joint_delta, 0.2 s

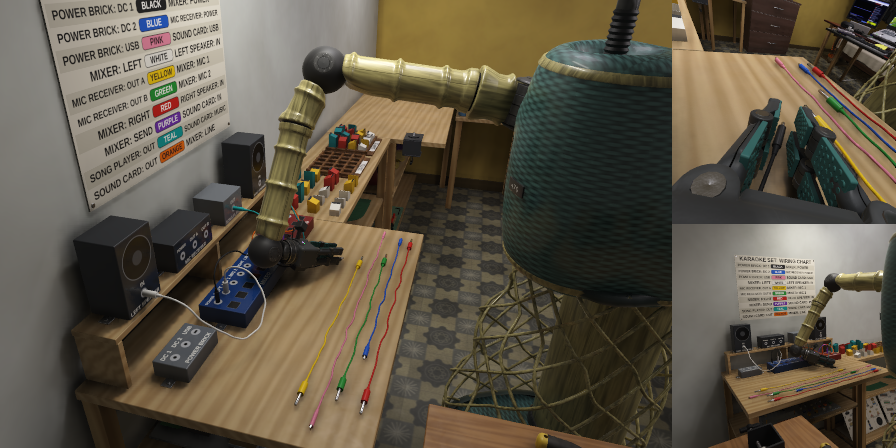R joints 101 18 25 91 -46 -96 13, 553 -288 32, -82 -45 -36, -48 88 0, 19. Torso joints 672. Base. Camera 741 909 762, -14 -87 -46, -99 15 2

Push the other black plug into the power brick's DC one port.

R494503505496495499502500 B500500500
